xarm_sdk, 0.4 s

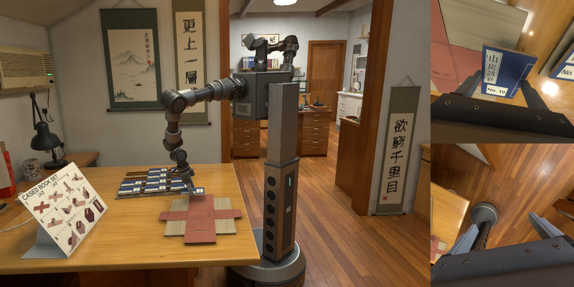R 416 -451 579, 0 0 -100, 0 -100 0, 110. L 106 533 72, -20 -24 -95, 76 -65 0, 84. Base. Camera -1046 1444 706, 70 -67 -25, -69 -72 -2
right.set_servo_cartesian([416.0, -451.3, 578.7, 180.0, 0.0, 0.0])
right.set_gripper_position(850)
left.set_servo_cartesian([105.6, 533.0, 72.4, 179.8, 18.0, 49.4])
left.set_gripper_position(651)
base.move(0.0, 0.0, 0.0)

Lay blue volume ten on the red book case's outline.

right.set_servo_cartesian([416.3, -451.6, 578.5, 180.0, 0.0, 0.0])
left.set_servo_cartesian([13.9, 579.4, 67.3, 180.3, 18.2, 48.7])
left.set_gripper_position(626)
base.move(-0.1, 0.0, 0.0)
